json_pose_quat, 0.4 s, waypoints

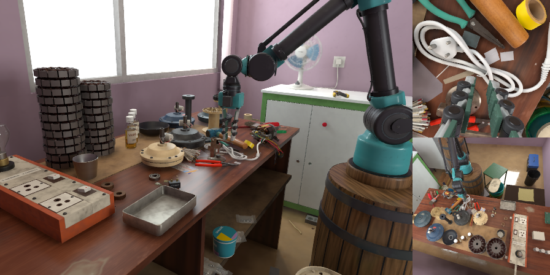R 683 -275 840, -1 0 -100, -79 62 1, 17. Camera 1030 716 1152, -24 -92 -30, -97 24 4
{"arm": {"position": [0.683, -0.275, 0.840], "rotation": [0.004, 0.438, -0.899, -0.001], "gripper": 0.017}}

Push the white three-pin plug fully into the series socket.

{"arm": {"position": [0.689, -0.270, 0.834], "rotation": [0.005, 0.326, -0.945, -0.002], "gripper": 0.013}}
